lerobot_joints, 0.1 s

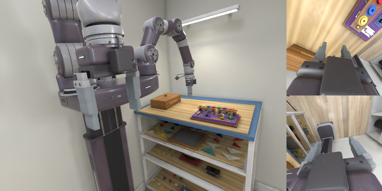R joints 12 -5 28 118 0 39 -12, 331 -246 315, 0 0 -100, 0 -100 0, 94. L joints 80 28 47 80 1 25 -60, 130 571 133, 1 1 -100, 36 -93 0, 50. Torso joints 874. Base. Camera 551 -401 405, -66 72 -23, 75 65 -11
{"right_j1.pos": 12.1, "right_j2.pos": -4.9, "right_j3.pos": 28.0, "right_j4.pos": 118.1, "right_j5.pos": 0.1, "right_j6.pos": 38.9, "right_j7.pos": -12.2, "right_grip.pos": 100, "left_j1.pos": 80.0, "left_j2.pos": 27.8, "left_j3.pos": 46.7, "left_j4.pos": 79.8, "left_j5.pos": 1.2, "left_j6.pos": 25.0, "left_j7.pos": -59.8, "left_grip.pos": 53, "t1.pos": 873.8, "forward.pos": 0.0, "left.pos": 0.0, "turn_left.pos": 0.0}

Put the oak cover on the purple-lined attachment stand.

{"right_j1.pos": 12.1, "right_j2.pos": -4.9, "right_j3.pos": 28.0, "right_j4.pos": 118.1, "right_j5.pos": 0.0, "right_j6.pos": 38.9, "right_j7.pos": -12.1, "right_grip.pos": 100, "left_j1.pos": 89.7, "left_j2.pos": 29.5, "left_j3.pos": 45.6, "left_j4.pos": 78.3, "left_j5.pos": 0.0, "left_j6.pos": 26.1, "left_j7.pos": -60.9, "left_grip.pos": 53, "t1.pos": 873.7, "forward.pos": -0.1, "left.pos": 0.0, "turn_left.pos": 0.0}
